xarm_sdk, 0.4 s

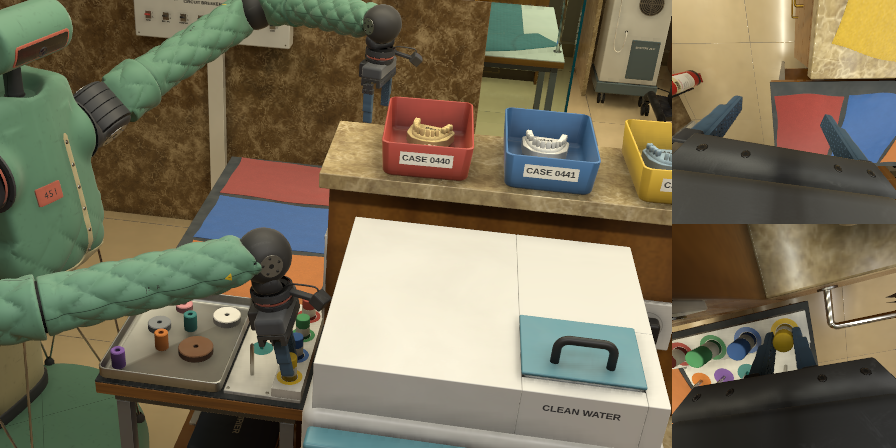R 858 -320 55, 20 5 -98, 24 -97 0, 24. L 699 502 184, 0 0 -100, 0 -100 0, 110. Base. Camera 1360 -1414 998, -32 81 -49, 92 39 4
right.set_servo_cartesian([858.0, -319.8, 55.1, -180.0, -11.9, 13.7])
right.set_gripper_position(185)
left.set_servo_cartesian([699.1, 501.6, 183.7, 180.0, 0.1, 0.0])
left.set_gripper_position(850)
base.move(0.0, 0.0, 0.0)

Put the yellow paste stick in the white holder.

right.set_servo_cartesian([858.5, -320.4, 52.7, -179.9, -11.8, 13.6])
right.set_gripper_position(163)
left.set_servo_cartesian([699.3, 501.6, 183.4, 180.0, 0.1, 0.0])
base.move(0.0, -0.1, 0.0)
